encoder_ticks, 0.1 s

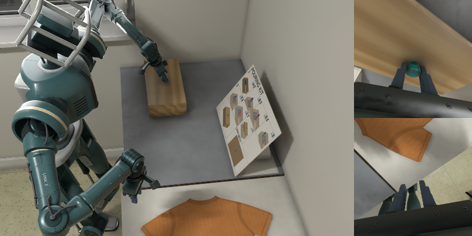R joints 58 62 -65 125 -104 95 66, 362 -247 168, 0 1 -100, -13 -99 -1, 30. L joints 54 100 -88 121 52 -50 74, 322 491 100, 30 21 -93, -56 83 0, 29. Torso joints 460. Base. Camera 629 -1031 1421, -11 69 -72, 99 17 1
2704,2755,1309,3467,866,3123,2799,30,2657,3187,1048,3429,2637,1481,2892,29,460,0,0,2048

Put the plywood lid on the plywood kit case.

2704,2756,1309,3467,865,3123,2799,30,2657,3186,1048,3429,2637,1482,2892,50,460,0,0,2048
